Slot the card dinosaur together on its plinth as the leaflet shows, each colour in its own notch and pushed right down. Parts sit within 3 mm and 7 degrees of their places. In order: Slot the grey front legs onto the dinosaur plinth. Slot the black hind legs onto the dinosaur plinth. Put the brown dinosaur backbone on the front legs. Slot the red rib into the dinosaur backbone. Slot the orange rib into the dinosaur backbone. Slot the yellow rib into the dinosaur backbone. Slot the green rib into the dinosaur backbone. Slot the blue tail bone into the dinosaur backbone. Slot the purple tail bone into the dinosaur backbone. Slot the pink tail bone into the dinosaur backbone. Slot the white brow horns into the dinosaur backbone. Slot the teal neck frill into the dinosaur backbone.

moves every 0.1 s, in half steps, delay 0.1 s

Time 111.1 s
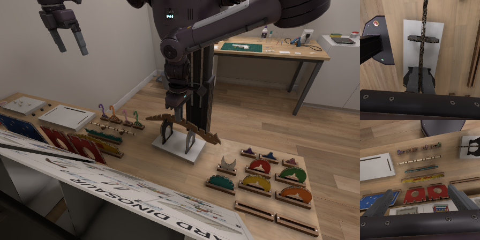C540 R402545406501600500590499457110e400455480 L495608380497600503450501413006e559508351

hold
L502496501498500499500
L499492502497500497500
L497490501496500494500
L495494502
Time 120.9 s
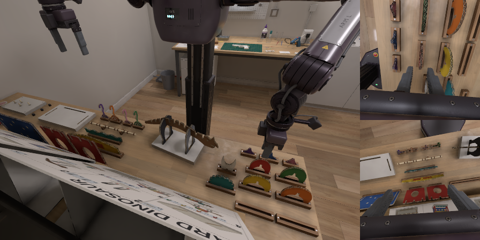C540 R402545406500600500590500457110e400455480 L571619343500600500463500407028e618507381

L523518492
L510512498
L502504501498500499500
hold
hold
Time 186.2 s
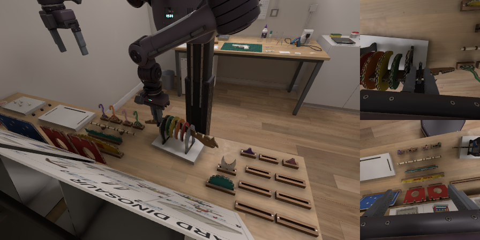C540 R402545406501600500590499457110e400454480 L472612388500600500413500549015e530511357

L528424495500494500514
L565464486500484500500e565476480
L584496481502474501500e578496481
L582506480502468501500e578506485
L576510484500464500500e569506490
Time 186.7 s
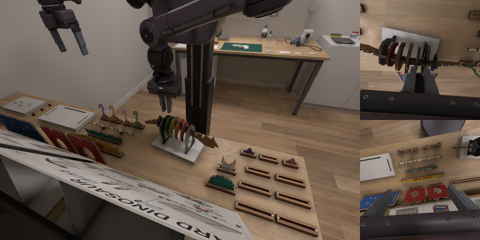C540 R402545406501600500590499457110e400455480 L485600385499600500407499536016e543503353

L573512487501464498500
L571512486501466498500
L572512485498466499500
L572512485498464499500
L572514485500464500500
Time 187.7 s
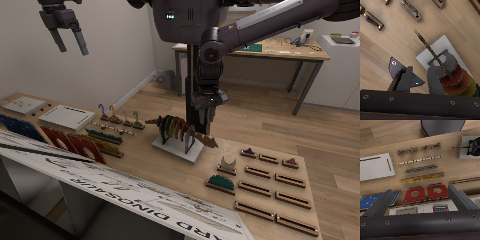C540 R402545406501600500590499457110e400455480 L524608376500600500405500469029e586507357

L572518485500466500500e571502543
L570520484498464499500
L567520485500464500500
L567522485500466500500
L567524485500466500500
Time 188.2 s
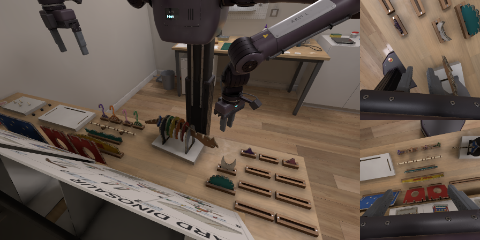C540 R402545406501600500590500457110e400455480 L543614371499600500421500439029e607508369

L566524487500464500500
L565526486500464500500
L562528487499466497500
L557528487498468499500
L551528491500472500500
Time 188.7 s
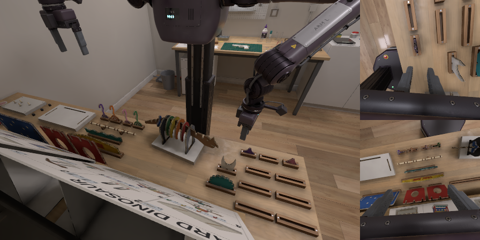C540 R402545406500600500590500457110e400455480 L561621367500600500446500416029e619509382

L544530493500476500500
L538532492500480500500
L531534494500486500500
L521530496498492499500
L512524498498496499500
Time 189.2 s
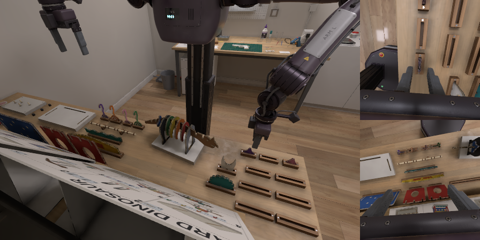C540 R402545406500600500590500457110e400455479 L572631364500600500463500407029e622509386

L504514502500498500500
hold
hold
hold
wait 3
L497500503
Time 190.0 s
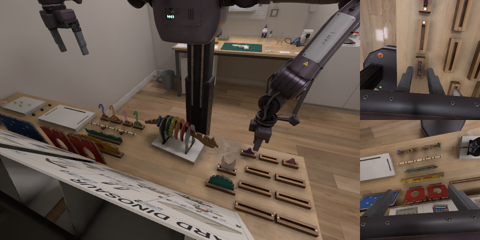C540 R402545406500600500590500457110e400455479 L572633364500600500464500407029e621510385

hold
L499498502
hold
L501500503
L501514503
L501530503
L499540502
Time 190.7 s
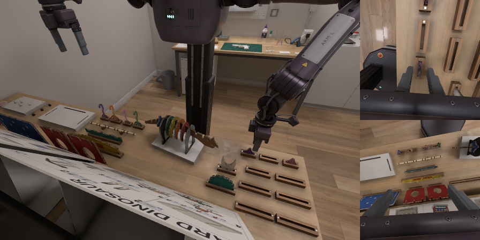C540 R402545406500600500590500457110e400455479 L572635364500600500464500407029e620510384

L499542502
L499530502
L499512502
L501502503
hold
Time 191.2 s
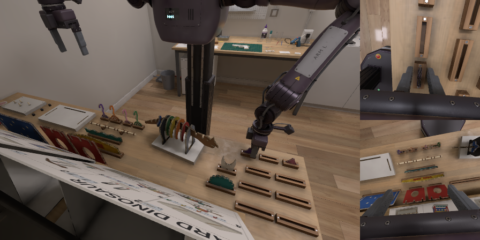C540 R402545406500600500590500457110e400455479 L572644364500600500464500407029e615514379

hold
L499498502500500500471
hold
hold
hold
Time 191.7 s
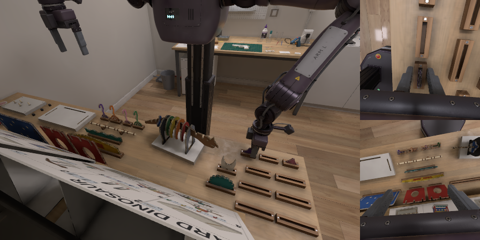C540 R402545406500600500590500457110e400455479 L572644364500600500464500407029e615514379

hold
hold
hold
hold
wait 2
L499472502
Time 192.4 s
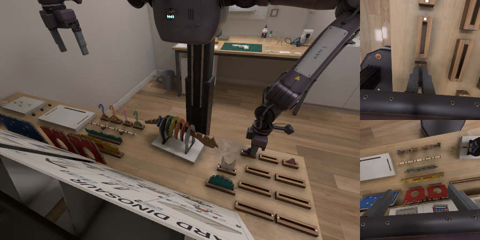C540 R402545406500600500590500457110e400455479 L572644364500600500464500407006e615514379

L499442502500502500500
L489420506500510500500
L475412509500518500500
L462418512498526499500
L451432514500534500500
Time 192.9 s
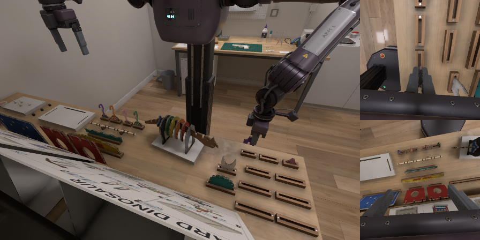C540 R403545406500600500590500457110e400455480 L568626365500600500455500411006e622509387

L441444516501536498500
L436452519501536498500
L433460520500536500500
L429464520500536500500
L426468521500536500500
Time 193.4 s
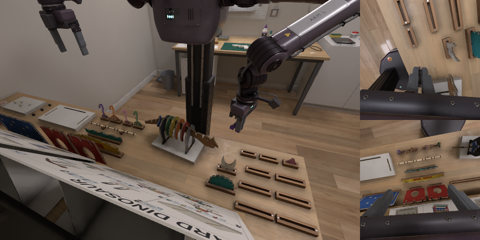C540 R402545406500600500590500457110e400455479 L551612369500600500428500431006e618509381

L425472523500536500500
L425476523500536500500
L423478522502536501500
L423480522502536501500
L423482522500536500500e409496449
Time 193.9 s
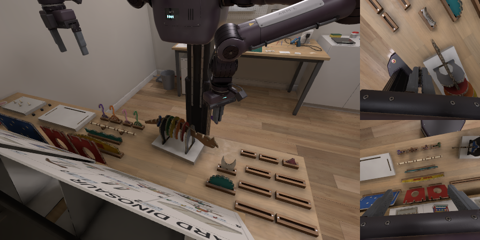C540 R402545406500600500590500457110e400455479 L530605375500600500408500460006e600510364

L423484524500536500500e397478452
L422486521499534502500e399474462
L423488522499534502500e398470470
L425490523500536500500e396472480
L423490522500536500500
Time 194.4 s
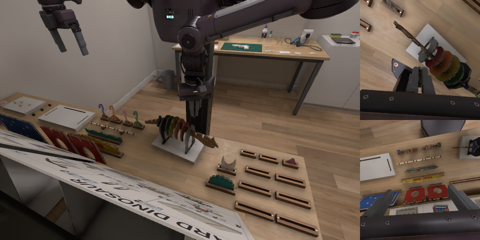C540 R402545406500600500590500457110e400455480 L508601380500600500400500494006e572505352

L423492522502536501500
L423496522501536503500
L423496522499536502500
L423498522499534502500
L423500522500534500500
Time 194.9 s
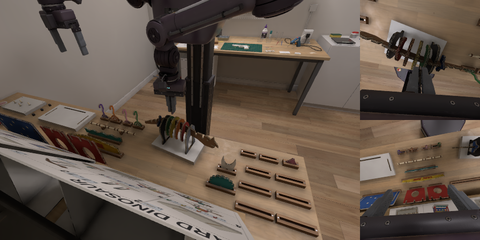C540 R402545406500600500590500457110e400455480 L486600386500600500404500528006e547503352

L426504521500530500500
L429506520499526502500
L445510516499516502500e444502524
L465512511
L483506504501502503500
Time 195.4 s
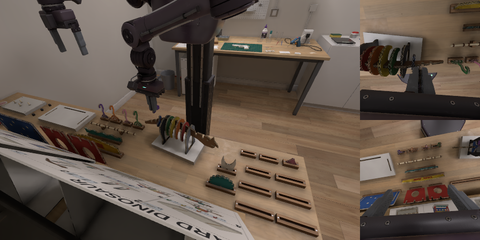C540 R402545406501600500590500457110e400455480 L467602391501600500413501549006e527504358

hold
hold
L504500502
hold
L501498503498500499500
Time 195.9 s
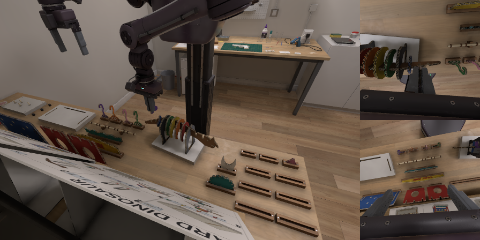C540 R402545406500600500590500457110e400455480 L466603391500600501413499549006e525505358

L501510503
L502534501
L504550502
L504554502
L504542502
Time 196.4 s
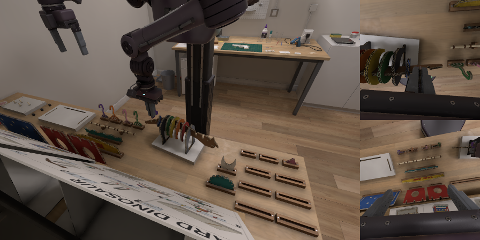C540 R402545406501600500590500457110e400455480 L466611392500600500413500549006e524508359

hold
L502500501
hold
hold
hold
hold
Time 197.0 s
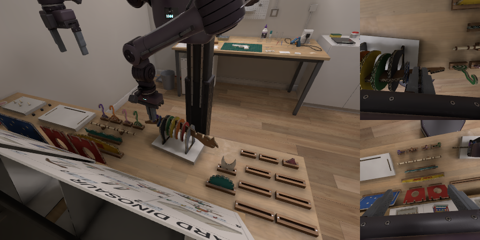C540 R402545406501600500590499457110e400455480 L466615392500600500413500549006e523512360

L504500500
hold
hold
L504498502
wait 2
L502502501
L504508502
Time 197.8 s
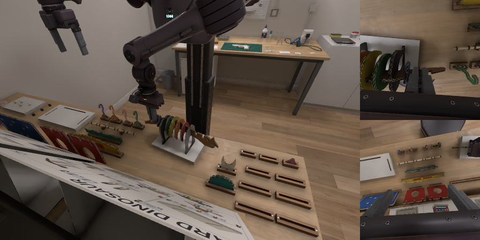C540 R402545406501600500590500457110e400455480 L466615391500600500413500549006e523512360

L504510500
L505510498
L506510500
L504508502
L502504501
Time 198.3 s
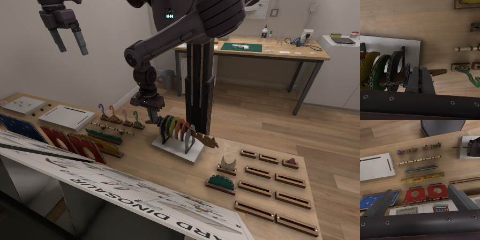C540 R402545406501600500590500457110e400455480 L467618391500600500413500549006e523513360

L502502501
hold
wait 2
L504500502
L502506501
L502510501
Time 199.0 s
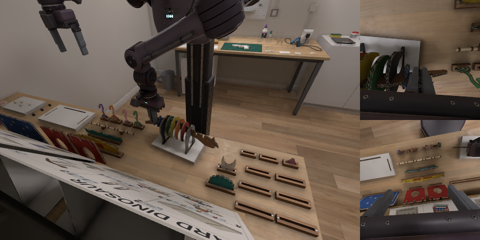C540 R402545406501600500590500457110e400455480 L467619391500600500413500549006e523514360

L502508501
L502504501
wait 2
L502498501500500500510
L502498501500500500509
hold
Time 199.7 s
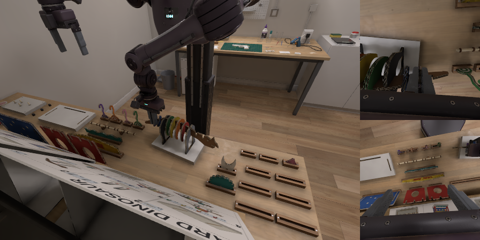C540 R402545406501600500590500457110e400455480 L466621391500600500413500550006e523515361

L504500502
hold
hold
L502494501
L502470501
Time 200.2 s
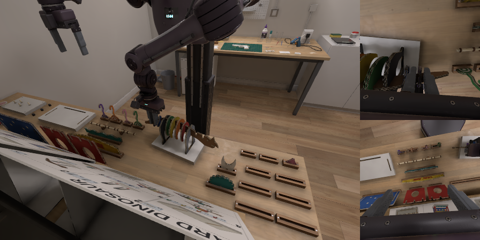C540 R402545406501600500590500457110e400455480 L466621391500600500413500550015e523515361

L502442501
L506418500
L516408498500498500514e521446485
L551434487500492500500e551458476
L588470476500484500500e580476471
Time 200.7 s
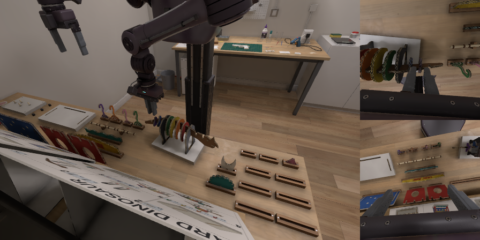C540 R402545406501600500590499457110e400455480 L467604391500600500413500549015e526506358

L604494470502474501500
L606504471503466499500
L605510473501462498500
L602512474498462499500
L601514475500464500500
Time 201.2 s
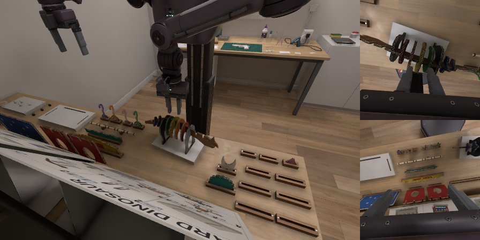C540 R402545406501600500590500457110e400455480 L494602383500600500403500524029e553503351

L602514474501464498500
L603516472501464498500e611500521
L601518471500464500500e612498532
L601518471498462499500
L600518473498462499500
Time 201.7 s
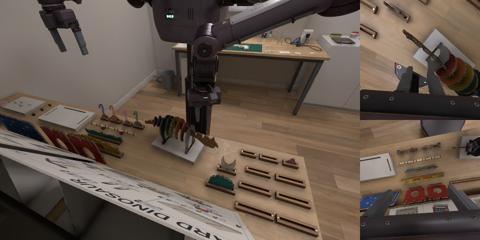C540 R402545406501600500590499457110e400455480 L521606375500600500401500489029e585504356

L600520473500464500500
L600520473500464500500
L598522474500464500500
L600522473501462498500
L600522473499462497500
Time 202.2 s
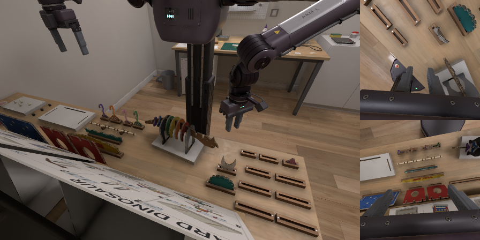C540 R402545406501600500590500457110e400455480 L549612367499600500411500455029e614507376

L599524472498464499500
L597524471500464500500
L596524473500464500500
L596528473498464499500
L596528473498464499500
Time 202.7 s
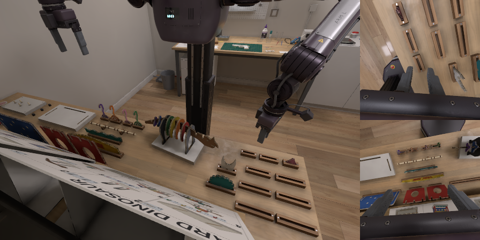C540 R402545406500600500590500457110e400455479 L576619359500600501432500427029e626507395

L588528476500464500500
L581528478500468500500
L571526482498474499500
L561526484498480499500
L550526489500488500500
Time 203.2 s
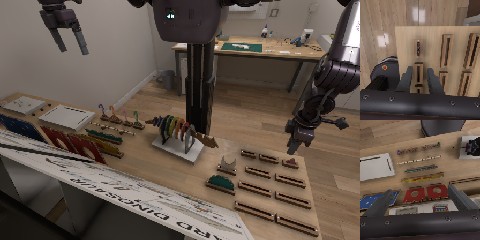C540 R403545406500600500590500457110e400455479 L600627352500600500458500409029e628506399

L541524491500494500500
L526520494
L512516497499498497500
L504508502
hold
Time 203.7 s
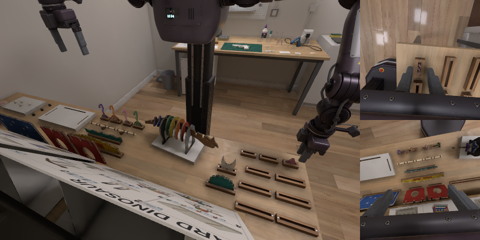C540 R403545406500600500590500457110e400455479 L610634349500600500464500407029e626507395

hold
hold
hold
L497498503
hold
L497498503
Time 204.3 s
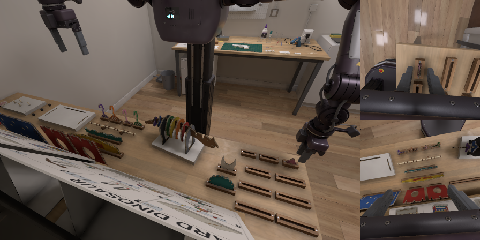C540 R403545406500600500590500457110e400455479 L610634349500600500465500406029e626507395

hold
hold
hold
L499512502
L499528502
L499536502
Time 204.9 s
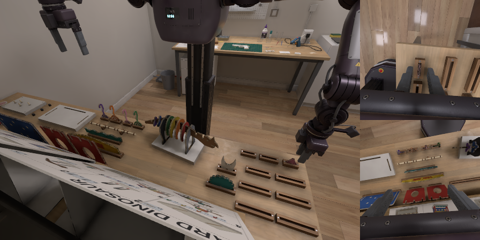C540 R403545406500600500590500457110e400455479 L610635349500600500465500406029e626507394

L499538502
L498526504
L498510504
hold
hold
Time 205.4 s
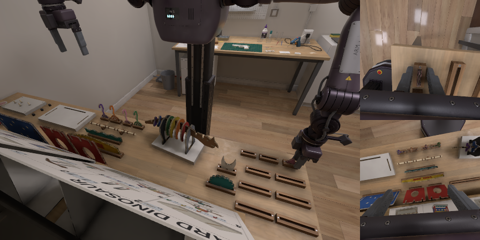C540 R402545406500600500590500457110e400455479 L609644349500600500465500406029e622510387

L501498503499500502471
hold
L499498502500500500500
hold
hold
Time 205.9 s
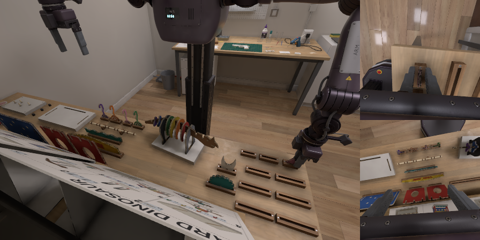C540 R403545406500600500590500457110e400455479 L610644350500600500465500406013e622510387

hold
hold
hold
L499472502
L497442503
L484420508500504500500
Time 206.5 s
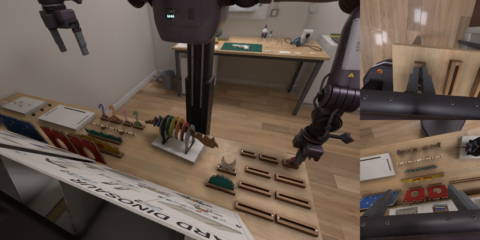C540 R403545406500600500590500457110e400455479 L609640349500600500465500406006e623509389

L468410515500508500500
L444418520500518500500
L422432526500528500500
L410446529503532499500
L405456529503534499500
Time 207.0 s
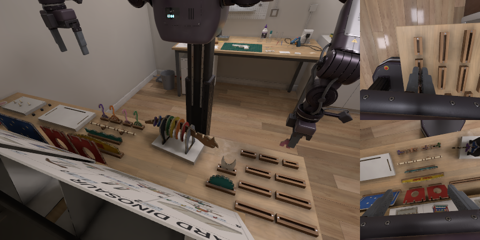C540 R402545406500600500590500457110e400455479 L595619354500600499450499413006e629505403

L401462530500536500500
L402466532500536500500
L401468534502536501500
L401472534502536501500
L400476532500536500500
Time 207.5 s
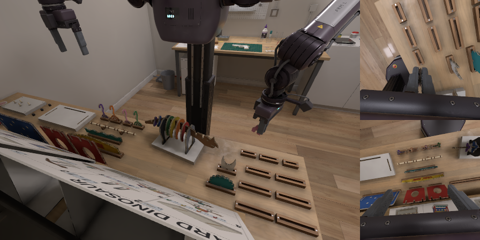C540 R402545406500600500590500457110e400455479 L568609362500600500424500435006e626506395

L397478533500534500500
L399478533500534500500e437510413
L402480532500536500500e427502411
L400482532500536500500e412502411
L398484535502534501500e398506418
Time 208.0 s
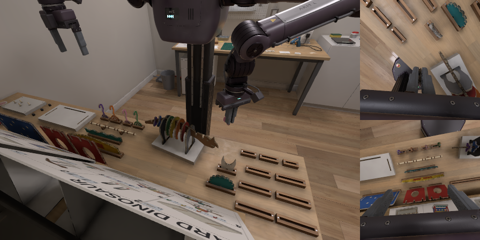C540 R402545406500600500590500457110e400455479 L540603370501600500406500465006e611508373

L396484535502534501500e387496424
L397484533499536502500e374474434
L399486533499536502500e366462448
L399490533502534501500e363470464
L399490533502534501500e371484481
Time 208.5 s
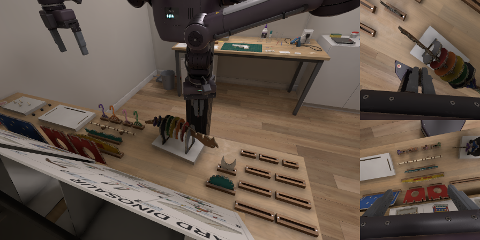C540 R402545406500600500590500457110e400454479 L512600379500600500400500498006e578504354

L397490533499536502500e382494492
L399494533499536502500e386498502
L402496532500536500500
L400498532500534500500
L402502532501532503500
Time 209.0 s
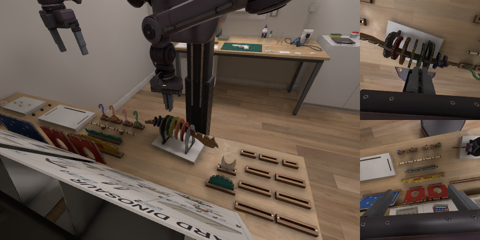C540 R402545406500600500590500457110e400454480 L483598388501600500405501532006e544502352

L410506529501528503500
L425512525499518502500
L445516518499510502500
L467518512
L486512507
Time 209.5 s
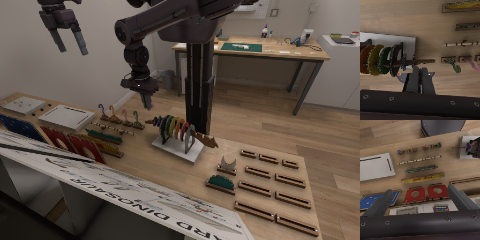C540 R402545406501600500590499457110e400454479 L461602394501600500413500549006e521504360

L499504502
hold
hold
hold
hold
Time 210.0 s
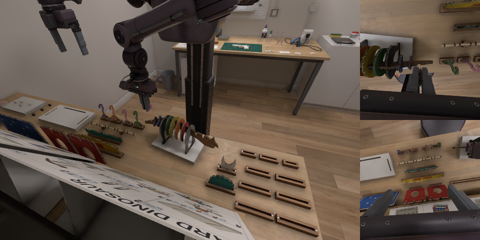C540 R402545406501600500590500457110e400454479 L460603395500600500413500549006e520506362

hold
L506498500
hold
hold
L502500501
